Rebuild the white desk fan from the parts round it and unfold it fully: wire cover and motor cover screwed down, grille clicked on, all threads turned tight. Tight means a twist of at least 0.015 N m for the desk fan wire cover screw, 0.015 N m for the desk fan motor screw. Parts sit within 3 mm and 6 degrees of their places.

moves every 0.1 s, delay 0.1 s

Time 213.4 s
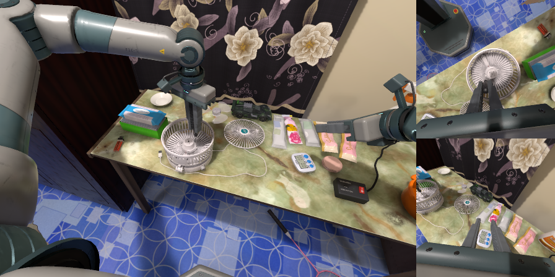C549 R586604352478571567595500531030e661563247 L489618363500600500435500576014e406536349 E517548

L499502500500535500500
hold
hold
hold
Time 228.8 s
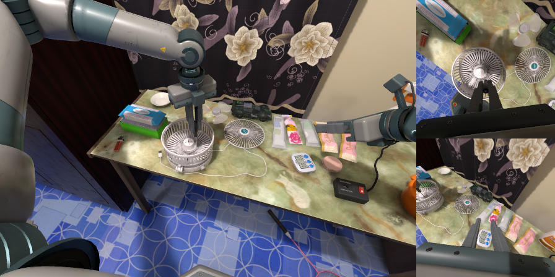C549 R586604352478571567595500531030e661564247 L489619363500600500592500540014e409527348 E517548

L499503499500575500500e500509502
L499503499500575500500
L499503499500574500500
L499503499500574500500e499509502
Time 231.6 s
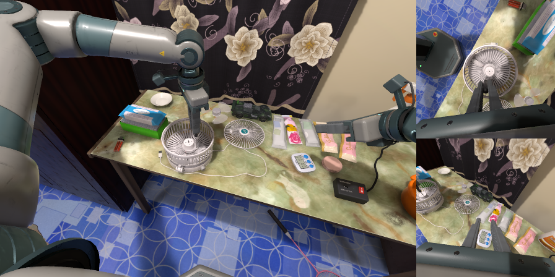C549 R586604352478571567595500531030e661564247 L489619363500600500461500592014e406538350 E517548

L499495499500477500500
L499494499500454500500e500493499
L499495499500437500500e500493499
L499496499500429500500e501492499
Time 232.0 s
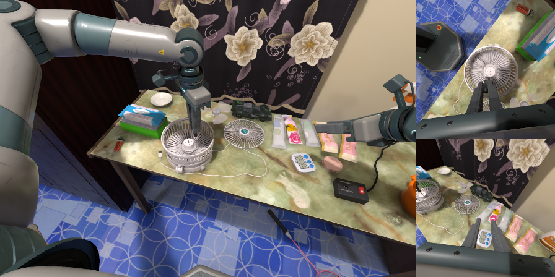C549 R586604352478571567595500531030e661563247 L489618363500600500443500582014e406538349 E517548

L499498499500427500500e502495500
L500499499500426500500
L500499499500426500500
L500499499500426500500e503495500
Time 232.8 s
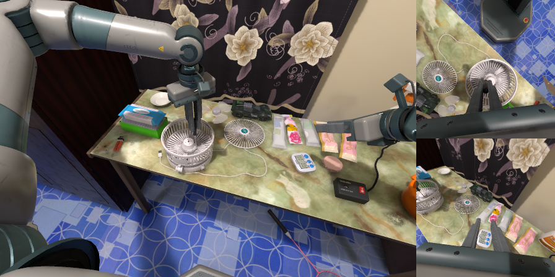C549 R586604352478571567595500531030e661563247 L489617363500600500430500428014e406533349 E517548

L500499500501426500500
L500499499501426500500e501493499
L499499499501426500500
L499499499500426500500
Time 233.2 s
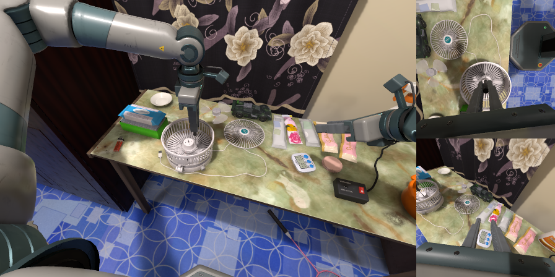C549 R586604352478571567595500531030e661563247 L489617363500600500496500400014e407531349 E517548

L499499500500426499500e503493499
L499500499500426499500
L499499499500426500500
L500499499500426500500e504493500
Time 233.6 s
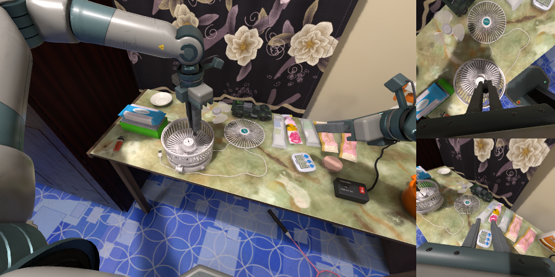C549 R586604352478571567595500531030e661563247 L489617363500600500579500439014e407528348 E517548

L500499499500426500500
L499499499500426500500e505490499
L499499499500426500500
L499499499500426500500
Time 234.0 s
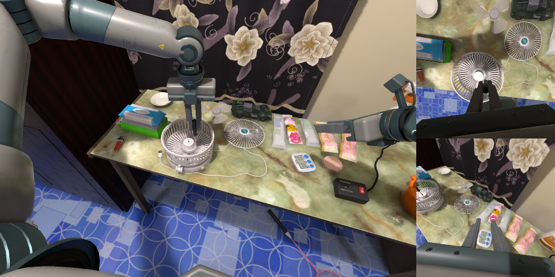C549 R586604352478571567595500531030e661563247 L489617363500600500600500508014e408526348 E517548

L499499499500426500500e506491499
L499500499500426500500
L499499499500427500500
L499500499500443500500
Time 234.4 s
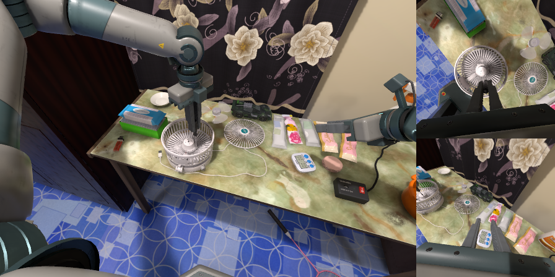C549 R586604352478571567595500531030e661563247 L489617363500600500561500579014e409522347 E517548

L499502499500466500500
L500503500
L500503500
L500503499500499500500
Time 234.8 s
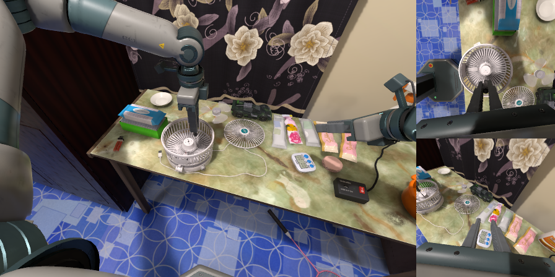C549 R586604352478571567595500531030e661563247 L489617363500600500515500599014e410521347 E517548

L499503499
hold
L499502499e503499501
hold
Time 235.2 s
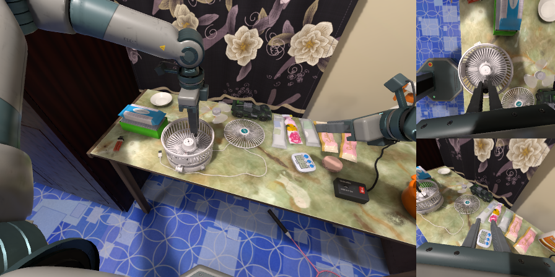C549 R586604352478571567595500531030e661563247 L489618363500600500514500599014e410522347 E517548

hold
hold
L499502499500523500500
L500502500500547500500
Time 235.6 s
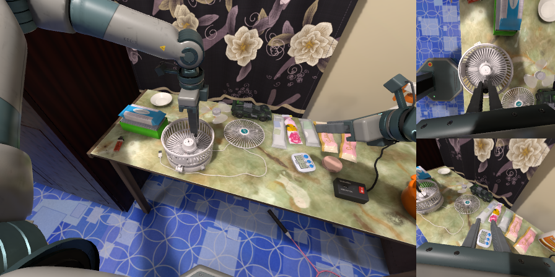C549 R586604352478571567595500531030e661564247 L489619363500600500515500599014e410521347 E517548

L500502500500566500500
L500503500500572500500e498512503
L499503499500574500500
L499503499500574499500
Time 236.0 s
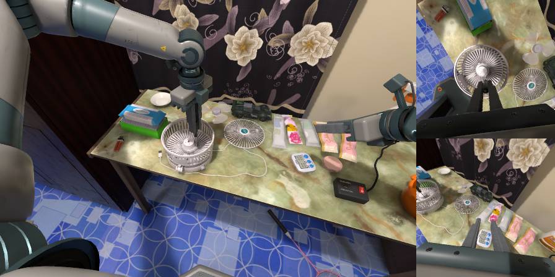C549 R586604352478571567595500531030e661563247 L489619363500600500568500574014e410524348 E517548

L499503499500575500500e497510502
L499503499500575500500
L499503499500575500500
L499503499500575500500e499509502
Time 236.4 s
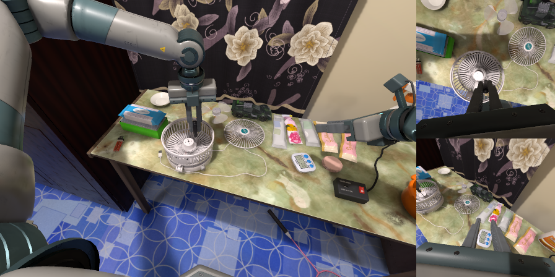C549 R586604352478571567595500531030e661563247 L489619363500600500599500489014e408527348 E517548

L499503499500575500500
L499503499500575500500
L499503499500574500500
L499503499500575500500e499510502
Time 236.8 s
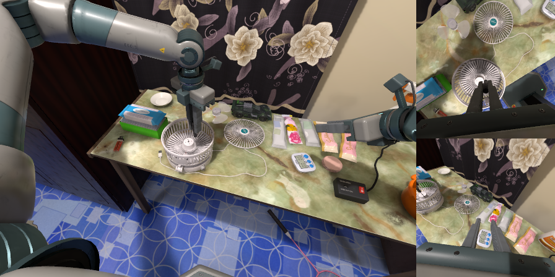C549 R586604352478571567595500531030e661563247 L489619363500600501566500425014e408529349 E517548

L499503499500575500500
L499503499500575500500
L499503499500575500500e501508502
L499503499500575500500
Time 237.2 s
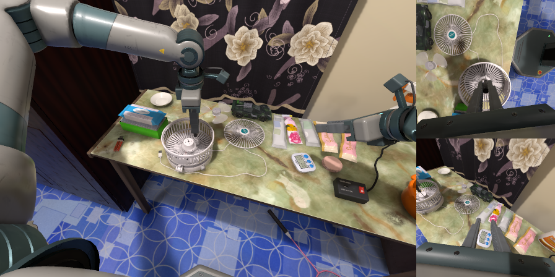C549 R586604352478571567595500531030e661563247 L489619363500600500478500402014e407532349 E517548

L499503499500575500500
L499503499500575500500e501509502
L499503500500575500500
L499503500500575500500e502508502
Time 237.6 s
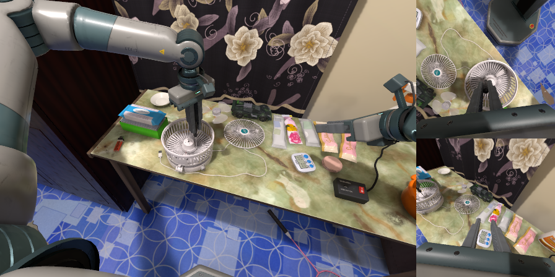C549 R586604352478571567595500531030e661563247 L489619363500600500418500442014e407534349 E517548

L499503500500572500500
L499503499501554500500
hold
L499503499501513500500
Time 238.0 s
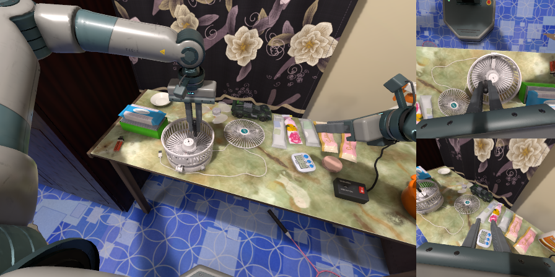C549 R586604352478571567595500531030e661563247 L489619363500600500402500521014e406536349 E517548

hold
hold
hold
hold
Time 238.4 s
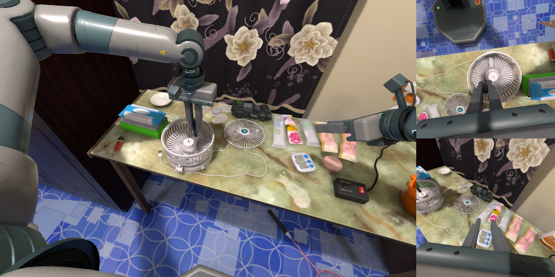C549 R586604352478571567595500531030e661563248 L489619363500600500404500527014e406536350 E517548

L499492500
L499482500500497500500e500489498
L499481500500478500500e499485497
L499484499500456500500
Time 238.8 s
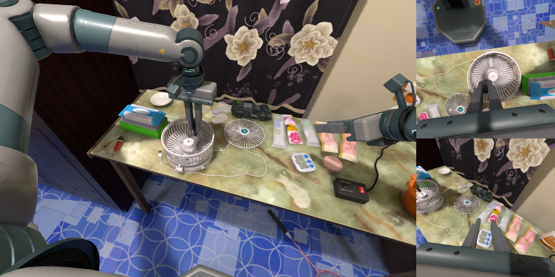C549 R586604352478571567595500531030e661563247 L489616363500600500403500526014e406533348 E517548

L496484499500440500500
L494479501500433500500e496485495
L494482501500430499500e496486495
L494488501500429499500e497486495
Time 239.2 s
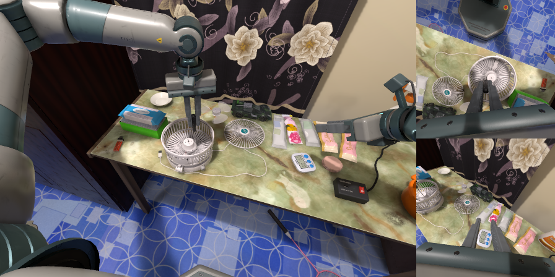C549 R586604352478571567595500531030e661563247 L488610363500600500408500462014e405528347 E517548

L487495503500429500500
L480497506500429500500
L481498506500429500500
L487499503500430500500e493493495
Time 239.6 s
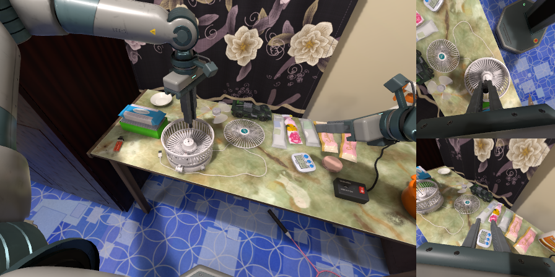C549 R586604352478571567595500531030e661563247 L483608365500600500464500407014e401526345 E517548

L495499501500430500500e500490497
L497500500500430500500e502490498
L490500503500429500500
L481502505500429500500
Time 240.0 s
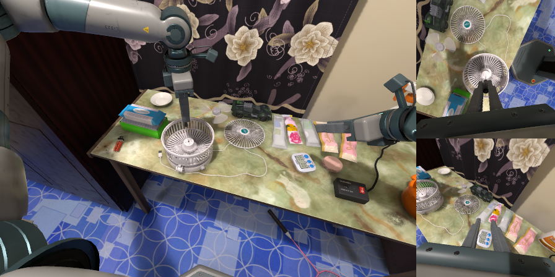C549 R586604352478571567595500531030e661563247 L481608365500600500542500409014e400523343 E517548

L481502505500429500500e489496493
L488501503500429500500e495493495
L495500501500429500500e504490498
L499501500500430501500
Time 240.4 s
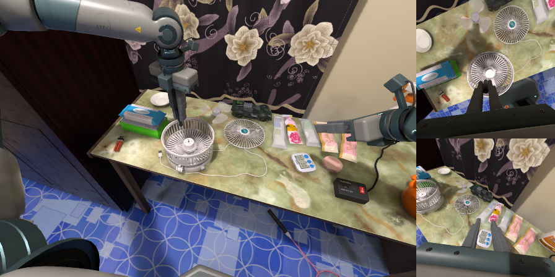C549 R586604352478571567595500531030e661563247 L477609367501600500591499458014e398522341 E517548

L499510500500430501500
L498519500500430500500
L497519500500429500500e505498502
L498511499501429500500
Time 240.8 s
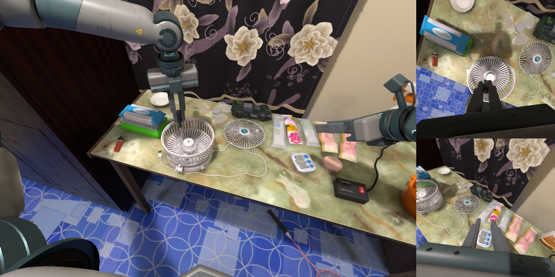C549 R586604352478571567595500531030e661563247 L476612367500600500593500536014e398520342 E517548

L499503499500429500500
L500499498500433500500
L500499499500452500500
L499500499500473500500
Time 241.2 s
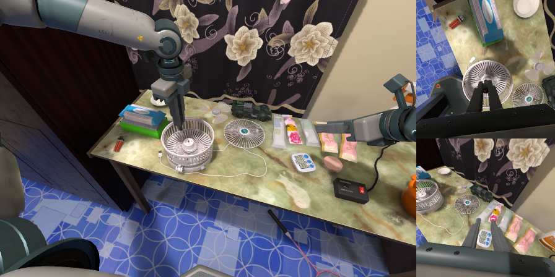C549 R586604352478571567595500531030e661563247 L476615367500600500531500595014e400517341 E517548

hold
hold
hold
hold
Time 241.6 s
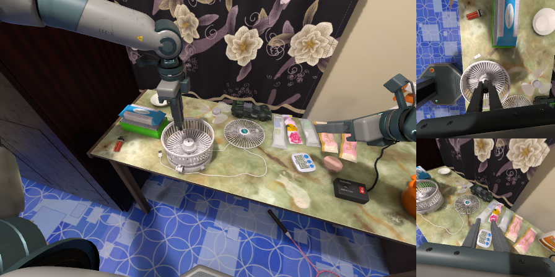C549 R586604352478571567595500531030e661563247 L476615367500600500516500599014e400517341 E517548

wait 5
L497497500500493500500
L495497500500487500500
L495498500500487500500e501497499
L497501499
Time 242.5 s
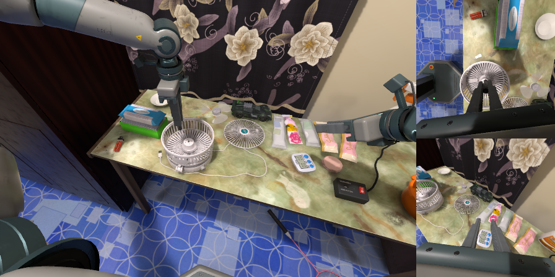C549 R586604352478571567595500531030e661563247 L475615367500600500508500600014e399517341 E517548

L498503499
L499504499
hold
hold
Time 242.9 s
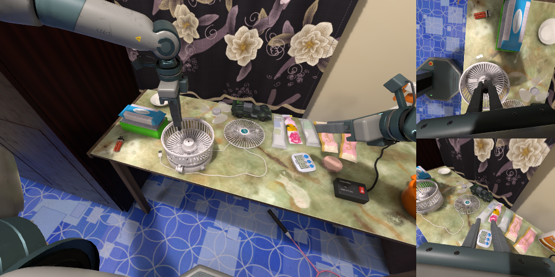C549 R586604352478571567595500531030e661563247 L474616367500600500504500600014e399517341 E517548

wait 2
L500501499
L500503499
L500504499
L500504499
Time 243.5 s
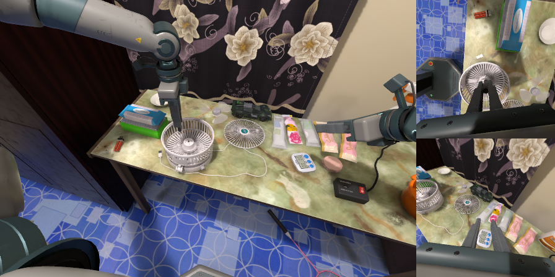C549 R586604352478571567595500531030e661563247 L474616367500600500504500600014e400517341 E517548

L500503499
L500502499
L500502499
hold
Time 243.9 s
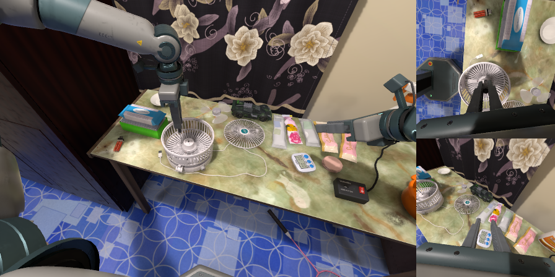C549 R586604352478571567595500531030e661563247 L474618367500600500504500600014e400518341 E517548

hold
hold
L500502499500524500500e492525505
L500502499500547500500e487540507
